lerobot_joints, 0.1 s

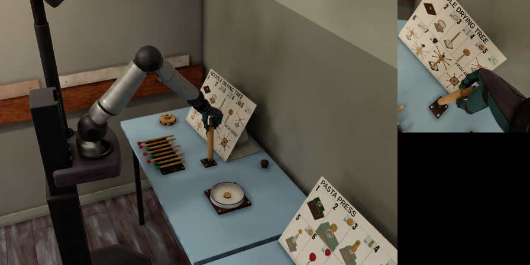R joints 5 41 23 100 -36 6 16, 597 159 955, 0 0 -100, 90 44 0, 22, tips 15 26 124, 23 64 125, 7 63 125, -10 42 56, -22 42 51. Torso joints 740. Base. Camera 14 -1545 2115, 24 80 -55, 96 -30 0
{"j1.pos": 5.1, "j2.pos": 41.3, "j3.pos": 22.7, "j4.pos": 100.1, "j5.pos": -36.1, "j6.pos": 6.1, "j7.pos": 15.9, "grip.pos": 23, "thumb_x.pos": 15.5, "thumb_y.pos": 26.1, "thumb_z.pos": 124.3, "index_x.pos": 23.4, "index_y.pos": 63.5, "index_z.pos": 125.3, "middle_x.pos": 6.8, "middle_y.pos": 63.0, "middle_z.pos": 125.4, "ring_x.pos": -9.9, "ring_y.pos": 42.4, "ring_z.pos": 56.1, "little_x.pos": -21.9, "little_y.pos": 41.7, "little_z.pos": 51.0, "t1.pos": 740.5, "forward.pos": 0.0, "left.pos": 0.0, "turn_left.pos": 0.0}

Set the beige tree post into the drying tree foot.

{"j1.pos": 9.3, "j2.pos": 39.8, "j3.pos": 27.7, "j4.pos": 100.1, "j5.pos": -35.8, "j6.pos": 9.3, "j7.pos": 13.5, "grip.pos": 7, "thumb_x.pos": 15.4, "thumb_y.pos": 39.2, "thumb_z.pos": 121.3, "index_x.pos": 22.4, "index_y.pos": 58.5, "index_z.pos": 123.3, "middle_x.pos": 5.7, "middle_y.pos": 56.1, "middle_z.pos": 122.4, "ring_x.pos": -10.0, "ring_y.pos": 42.6, "ring_z.pos": 55.7, "little_x.pos": -21.3, "little_y.pos": 41.3, "little_z.pos": 51.4, "t1.pos": 740.5, "forward.pos": 0.1, "left.pos": -0.1, "turn_left.pos": 0.0}
